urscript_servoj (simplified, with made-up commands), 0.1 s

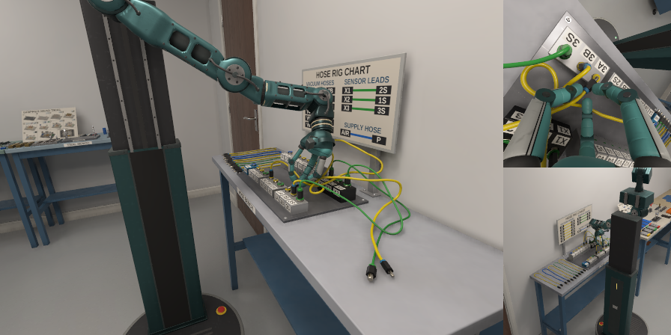R joints -78 48 30 -33 -87 -116, 227 431 954, -15 -41 -90, -97 -13 22, 18, tips 0 -17 153, 15 9 153, -15 9 153. Torso joints 829. Base. Camera 870 56 1230, -90 31 -30, 34 94 -6
servoj([-1.3557, 0.8435, 0.5310, -0.5781, -1.5234, -2.0238])
rq_move(223)
set_thumb([0.000, -0.017, 0.153])
set_index([0.015, 0.009, 0.153])
set_middle([-0.015, 0.009, 0.153])
set_torso([0.829])
set_base([0.000, 0.000, 0.0000])

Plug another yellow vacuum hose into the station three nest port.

servoj([-1.3531, 0.8816, 0.4372, -0.5806, -1.4756, -1.9952])
rq_move(237)
set_thumb([0.000, -0.012, 0.153])
set_index([0.011, 0.006, 0.153])
set_middle([-0.011, 0.006, 0.153])
